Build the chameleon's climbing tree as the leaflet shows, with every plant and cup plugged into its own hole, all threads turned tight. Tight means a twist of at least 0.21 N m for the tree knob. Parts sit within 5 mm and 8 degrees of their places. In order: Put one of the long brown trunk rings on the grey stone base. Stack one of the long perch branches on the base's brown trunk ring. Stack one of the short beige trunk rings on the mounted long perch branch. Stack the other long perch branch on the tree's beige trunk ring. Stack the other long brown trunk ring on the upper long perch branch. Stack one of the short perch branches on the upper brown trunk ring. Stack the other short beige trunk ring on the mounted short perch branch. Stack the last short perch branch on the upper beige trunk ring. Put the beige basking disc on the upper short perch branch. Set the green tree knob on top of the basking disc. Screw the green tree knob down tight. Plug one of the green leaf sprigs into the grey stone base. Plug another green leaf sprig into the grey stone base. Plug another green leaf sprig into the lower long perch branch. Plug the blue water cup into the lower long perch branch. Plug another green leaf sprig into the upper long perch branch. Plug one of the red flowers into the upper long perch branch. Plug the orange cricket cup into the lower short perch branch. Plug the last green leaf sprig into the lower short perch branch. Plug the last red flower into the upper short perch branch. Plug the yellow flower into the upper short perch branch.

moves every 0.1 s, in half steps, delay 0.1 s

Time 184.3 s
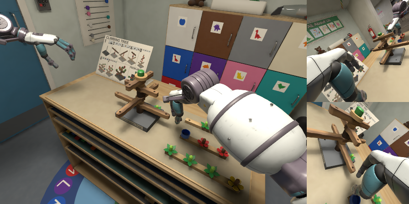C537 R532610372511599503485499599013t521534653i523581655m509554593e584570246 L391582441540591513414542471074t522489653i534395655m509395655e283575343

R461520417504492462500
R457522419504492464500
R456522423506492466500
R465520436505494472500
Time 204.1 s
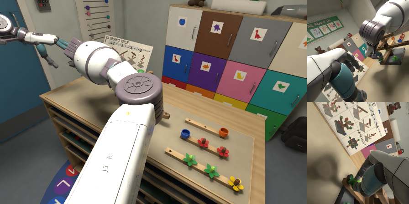C537 R459609429544587476551498586000t521542652i525569655m509556579e496560331 L391582441540591513414542471074t522489653i534395655m509395655e283575343

hold
hold
R500506500
R500512500t502506499i501494498
R500514500t500502500i500498500
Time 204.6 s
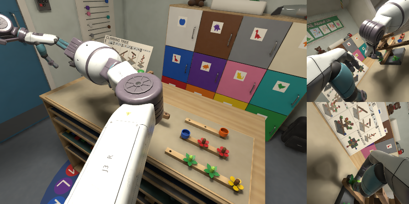C537 R459609429544587476551498586000t521542652i525569655m509556579e496560331 L391582441540591513414542471074t522489653i534395655m509395655e283575343

R500510500t500499500i500501500
R500506500
Rt500499500
Rt501499500i500501500
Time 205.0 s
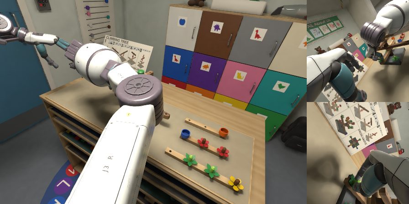C537 R459611429544587476551498586002t521541653i524571655m509556579e496561331 L391582441540591513414542471074t522489653i534395655m509395655e283575343

Rt501497500i500503500
Rt501492500i499510500m500499503
Rt500490500i498513499m500499504
Rt500490500i498513499m500499509
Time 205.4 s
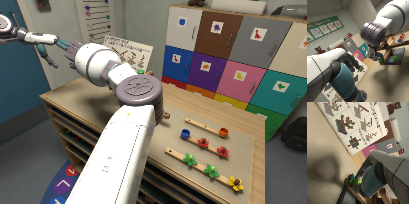C537 R459611429544587476551498586006t521538652i524573655m509556580e496561331 L391582441540591513414542471074t522489653i534395655m509395655e283575343

Rt500496501i499505500m500500505
R498492502t500502501i500499501m500500503
R487472507t500504501m500500503
R481448512t500497500i499505500
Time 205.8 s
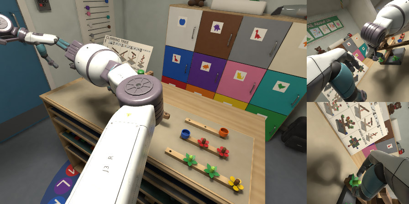C537 R459611429544587476551498586019t521530653i523584655m509555587e496561331 L391582441540591513414542471074t522489653i534395655m509395655e283575343

R486432515502500502500t500491500i499509500
R513426511504502504500t500489500i499511500m500500503
R552426504505502507500t500493500i499507500
R583430497505502509500m500500503
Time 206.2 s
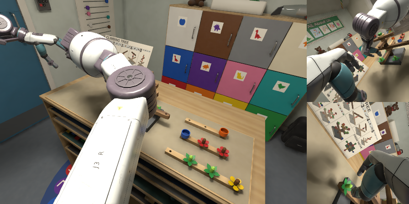C537 R457598432542588477551498586028t521525654i522591655m509555590e492554331 L391582441540591513414542471074t522489653i534395655m509395655e283575343

R599434493505502511500
R597436492505502511500
R595436492505502511500e570460463
R595436492505502511500e565456461
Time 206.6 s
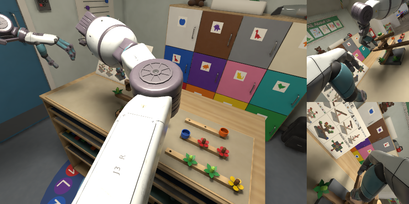C537 R476584431536591480553498585032t521522653i521594655m509554593e507547325 L391582441540591513414542471074t522489653i534395655m509395655e283575343

R598440488505502509500
R600448483505502511500
R603458475507502511500
R606470465507502513500
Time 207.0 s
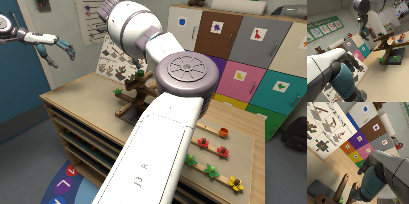C537 R495572429530594483554499584032t521522653i521594655m509554593e520540316 L391582441540591513414542471074t522489653i534395655m509395655e283575343

R604490453507502513500
R597510442507504513500
R584532433507504513500
R572548427507502513500
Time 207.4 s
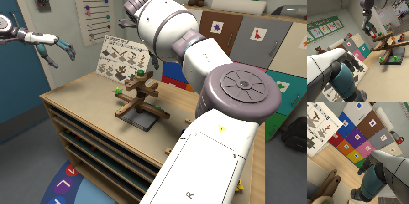C537 R516569420521597488555499583032t521522653i521594655m509554593e541541304 L391582441540591513414542471074t522489653i534395655m509395655e283575343

R560564426505502511500
R550570425505502509500
R542576426505502509500
R538576426503502510500
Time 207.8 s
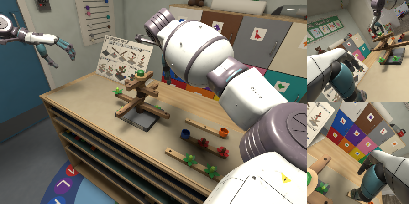C537 R529581405514599492557498582032t521522653i521594655m509554593e560550287 L391582441540591513414542471074t522489653i534395655m509395655e283575343

R536580425503502510500
R536578425503502508500e555566423
R538580426503502508500e551572419
R538578426503502508500e546562414
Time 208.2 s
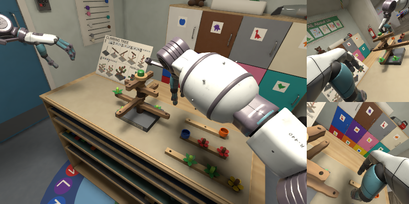C537 R537597389508600496558499582032t521522653i521594655m509554593e574562270 L391582441540591513414542471074t522489653i534395655m509395655e283575343

R536576427503502508500e540550412
R531566435503502508500e531538419
R523552452503502506500
R515532469
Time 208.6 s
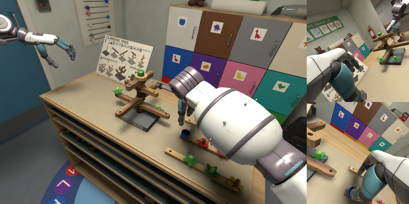C537 R544613375502600499559499581032t521522653i521594655m509554593e582574252 L391582441540591513414542471074t522489653i534395655m509395655e283575343

R505516487500500502500
hold
hold
R500500500
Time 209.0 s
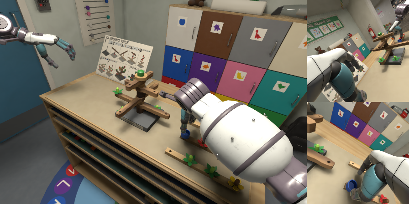C537 R546617371500600500559500581032t521522653i521594655m509554593e584576247 L391582441540591513414542471074t522489653i534395655m509395655e283575343

R500508498
R502526498
R502538500
R502540500
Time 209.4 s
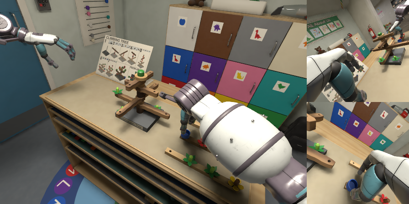C537 R546620370500600500559500581032t521522653i521594655m509554593e584577246 L391582441540591513414542471074t522489653i534395655m509395655e283575343

R500536500t500505500i500496500
R500532498t501507500i501494500
R500524500
R500514500t500505500i501494500
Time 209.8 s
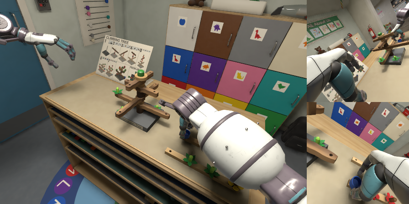C537 R546627371500600500559500581027t521525654i522591655m509554593e584580246 L391582441540591513414542471074t522489653i534395655m509395655e283575343

Rt500504500i501494500
Rt499504500i500495500
Rt500501499i500498499
Rt500505499i500495499m500500498
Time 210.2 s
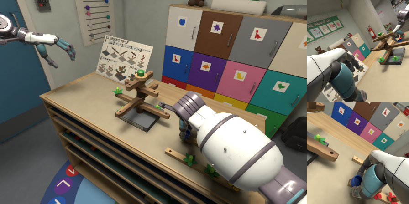C537 R546629371500600500559500581021t521529654i523586655m509554593e584581246 L391582441540591513414542471074t522489653i534395655m509395655e283575343

Rt501509498i501492498m500499496
Rt501510498i501491498
Rt501510498i501491498m500500496
Rm500500496
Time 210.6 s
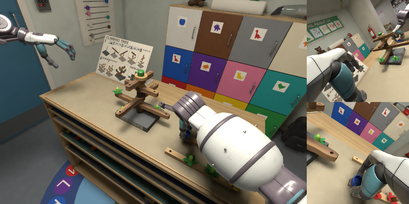C537 R546629371500600500559500581019t521530653i522585655m509554589e584581246 L391582441540591513414542471074t522489653i534395655m509395655e283575343

Rm500500496
Rm500500496
hold
R500494500m500500496
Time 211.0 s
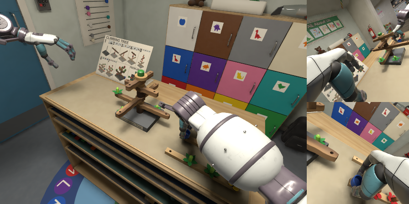C537 R546629371500600500559500581019t521530653i522585654m509554585e584581246 L391582441540591513414542471074t522489653i534395655m509395655e283575343

R500474500
R496450502m500500497
R489430507m500501498e497464514
R476424519
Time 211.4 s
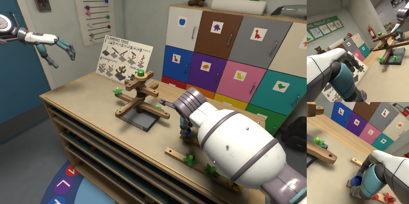C537 R546624371500600500559500581019t521530653i522585654m509554581e584579246 L391582441540591513414542471074t522489653i534395655m509395655e283575343

R456428535
R440438550
R434442555m500501499
R434444553
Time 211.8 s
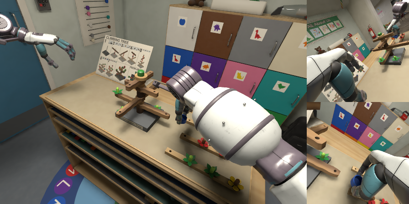C537 R538609377500600500559500581019t521530653i522585654m509555580e581572256 L391582441540591513414542471074t522489653i534395655m509395655e283575343

R437446547
R447462541
R467492527
R485512512
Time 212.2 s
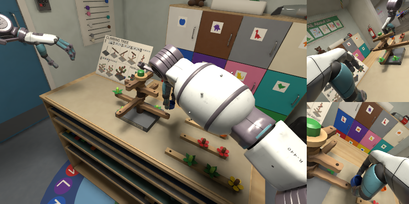C537 R525599387500600500559500581020t521530653i522585654m509556579e574566271 L391582441540591513414542471074t522489653i534395655m509395655e283575343

R498514504
hold
hold
hold
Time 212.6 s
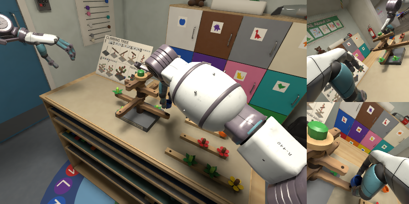C537 R523601389500600500559500581020t521530653i522585654m509556579e573567273 L391582441540591513414542471074t522489653i534395655m509395655e283575343

R500518500
R502534498
R502542498
R500534500e502506496
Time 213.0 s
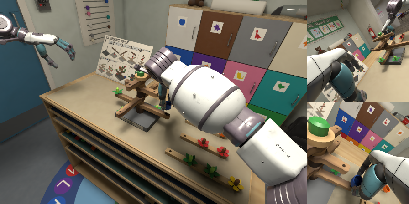C537 R523604389500600500559500581020t521530653i522585654m509556579e573569273 L391582441540591513414542471074t522489653i534395655m509395655e283575343

R500524500e502504496
R500514500
R500510500
R500504500
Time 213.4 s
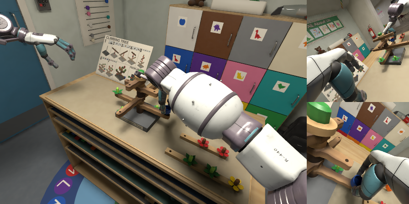C537 R523609388500600500559500581020t521530653i522585654m509556579e573570272 L391582441540591513414542471074t522489653i534395655m509395655e283575343

hold
hold
R500506500
R500512500t501507499i501493499
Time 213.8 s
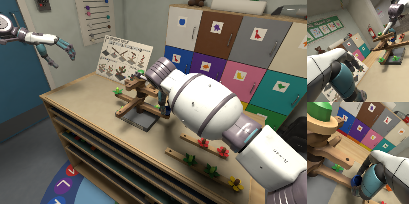C537 R523610388500600500559500581020t521530653i522585654m509556579e574571272 L391582441540591513414542471074t522489653i534395655m509395655e283575343

R500514500t500502500i500498500
R500510500t500499500i500501500
R500506500
Rt500499500i500501500
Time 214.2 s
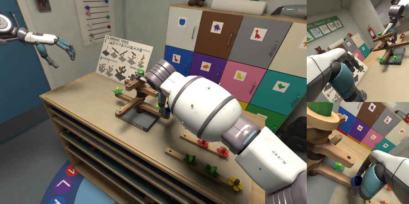C537 R523612389500600500559500581022t521529653i522587655m509556579e574572272 L391582441540591513414542471074t522489653i534395655m509395655e283575343

Rt500499500i500501500
Rt500497500i499503500
Rt500493500i499507500m500499504
Ri499506500m500500507
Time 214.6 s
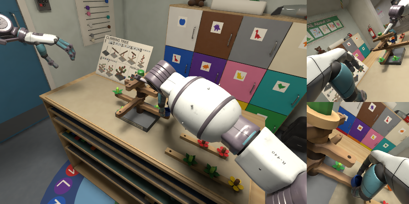C537 R523613389500600500559500581025t521527653i522589655m509556579e574572272 L391582441540591513414542471074t522489653i534395655m509395655e283575343

Rm500500507
Rm500500508
R500492500m500499506
R500472500m500499506
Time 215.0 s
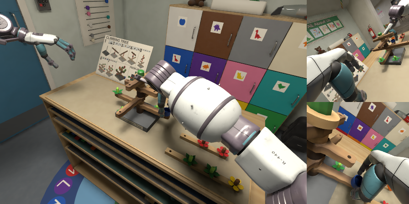C537 R523613388500600500559500581032t521522653i521594655m509555588e574572272 L391582441540591513414542471074t522489653i534395655m509395655e283575343

R500452496t500504500i500497500
R506442485502496502500t501508500i501493500
R518450466504492504500t500511500i501490500
R533480439505484509500t500503500i500496500
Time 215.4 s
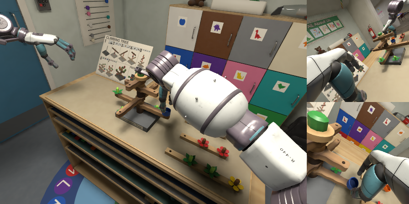C537 R524603387499600501558500582025t522526653i522590655m509554592e574569271 L391582441540591513414542471074t522489653i534395655m509395655e283575343

R543510420505480511500t500503499i501496499m500500499
R548526411505478513500t500500499i500498500m499500501
R546528408505476513500t500503500i501495500
R546530408505476513500i500497501m500500501
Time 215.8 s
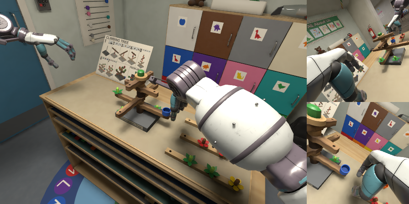C537 R532604370492600504546500589018t522531653i523585655m509554592e583573251 L391582441540591513414542471074t522489653i534395655m509395655e283575343

R546530410504476515500t500503501e523524360
R546530410504476515500t500501500i500498500
R546528410502476514500t500505499i501494498m500500498
R544528414502478514500t500502500i500500499m499500500
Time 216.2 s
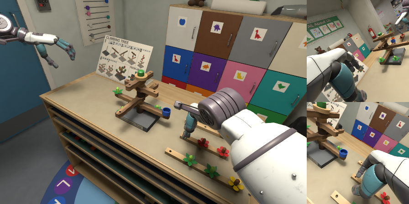C537 R541610352483598506530499596014t522533653i523581655m509554593e588578222 L391582441540591513414542471074t522489653i534395655m509395655e283575343

R538526426503480512500i500501500
R530520445501486510500m500500501
R520512466499490506500
R508506485
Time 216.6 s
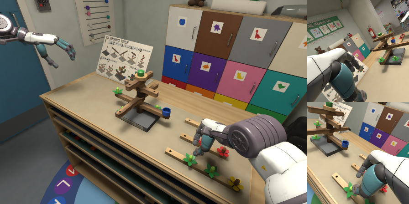C537 R548614338475597505518499598012t522535653i523581655m508554593e587581201 L391581441540591513414542471074t522489653i534395655m509395655e283575343

hold
hold
hold
R496520502
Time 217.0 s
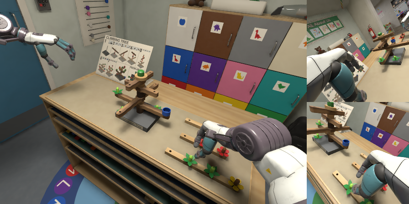C537 R549615337475597504516500599013t521535653i523581655m509554593e587581198 L391582441540591513414542471074t522489653i534395655m509395655e283575343

R492540501
R490548503
R492540503t500503500i500499500
R492534501t500506500i500496500e500502498
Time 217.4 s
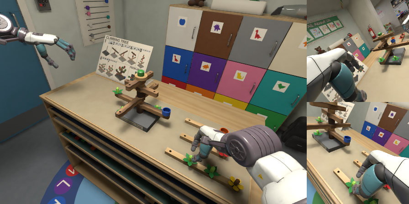C537 R547622337475597504516500599012t521535653i523581655m509554593e587583199 L391582441540591513414542471074t522489653i534395655m509395655e283575343

R492528499
R494516499t500505500i501495500
Rt500505500i501495500
Rt500505500
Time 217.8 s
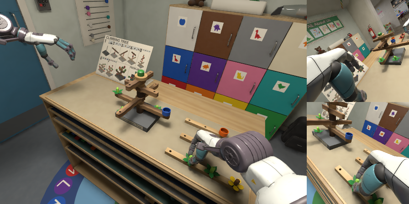C537 R546627337475597504516500599004t522541653i524576655m509554593e587584199 L391582441540591513414542471074t522489653i534395655m509395655e283575343

Rt500505500i500496500
Rt500502499i500498499
Rt500505498i500495498m500500498
Rt500508497i501492497m500499496
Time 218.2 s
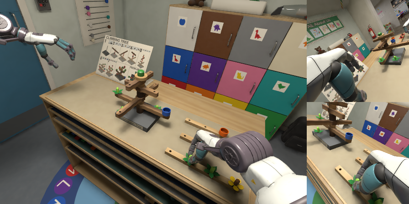C537 R546627337475597504516500599001t522543654i524574655m509554593e587584199 L391582441540591513414542471074t522489653i534395655m509395655e283575343

Rt501509497i502491497
Rm500500496
Ri501492498m500500496
Rm500500496
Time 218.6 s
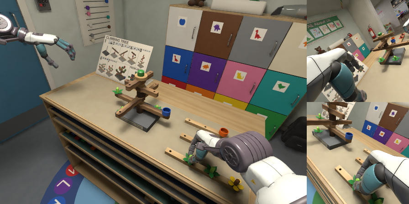C537 R546627337475597504516500599000t521545653i525573654m509554588e587584199 L391582441540591513414542471074t522489653i534395655m509395655e283575343

Rm500500496
hold
R500492500m500500496
R500482500
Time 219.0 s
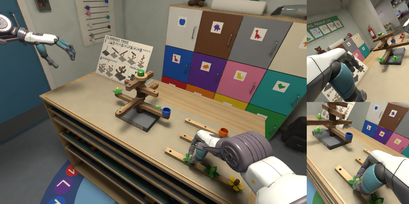C537 R546627337475597504516500599000t522545653i524573655m509554584e587584199 L391582441540591513414542471074t522489653i534395655m509395655e283575343

R500476500m500500496
R500474500
R500466502
R501456508m500502499
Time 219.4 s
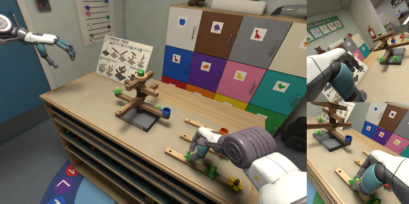C537 R546622337475597504516500599000t522545653i524573654m509554580e587583199 L391582441540591513414542471074t522489653i534395655m509395655e283575343

R498452534
R497452566
R496460594e505488603
R495468606e502490609
